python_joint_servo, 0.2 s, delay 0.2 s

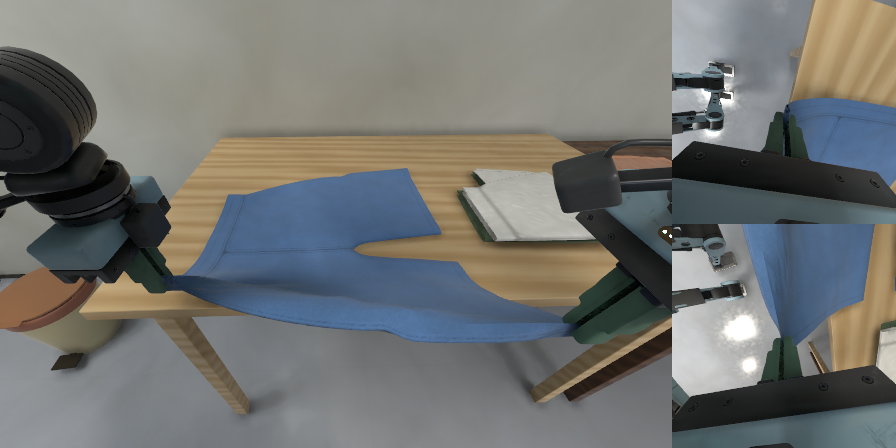R joints 155 56 -83 133 119 -99 -9, 359 -217 945, 6 1 -100, 100 0 6, 3. L joints 145 53 -89 121 105 -97 -21, 450 227 889, 5 0 -100, 100 1 5, 5. Torso joints 242. Base. Head 0 40. Camera 248 0 1151, 77 0 -64, 0 -100 0
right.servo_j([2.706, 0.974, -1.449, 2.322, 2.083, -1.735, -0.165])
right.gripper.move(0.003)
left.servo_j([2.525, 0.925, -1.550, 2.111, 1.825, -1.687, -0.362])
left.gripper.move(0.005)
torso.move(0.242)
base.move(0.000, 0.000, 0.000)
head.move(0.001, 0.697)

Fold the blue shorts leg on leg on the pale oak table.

right.servo_j([2.707, 0.966, -1.447, 2.299, 2.085, -1.746, -0.177])
right.gripper.move(0.000)
left.servo_j([2.525, 0.924, -1.550, 2.107, 1.825, -1.689, -0.365])
left.gripper.move(0.000)
head.move(0.000, 0.697)
